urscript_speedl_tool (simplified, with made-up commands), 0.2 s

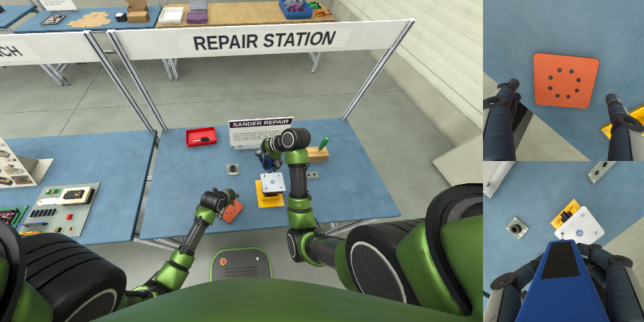R 119 666 397, 0 100 -1, 84 -1 -55, 35, tips 0 -27 144, 12 25 146, -12 25 146. L -68 883 274, 0 100 0, 65 0 76, 126, tips 0 75 146, 12 -74 147, -12 -74 147. Base. Head -4 58. Camera 944, 0 85 53, 100 0 0

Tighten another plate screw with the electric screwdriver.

right: speedl(in_tool([0.000, 0.000, 0.000, 0.00, 0.00, 0.00]), a=5)
right: rq_move(215)
right: set_thumb([0.000, 0.000, 0.000])
right: set_index([0.000, 0.000, 0.000])
right: set_middle([0.000, 0.000, 0.000])
left: speedl(in_tool([0.000, 0.000, 0.000, 0.00, 0.00, 0.00]), a=5)
left: rq_move(0)
left: set_thumb([0.000, 0.000, 0.000])
left: set_index([0.000, 0.000, 0.000])
left: set_middle([0.000, 0.000, 0.000])
set_base([0.000, 0.000, 0.00])
set_head([0.00, 0.00])
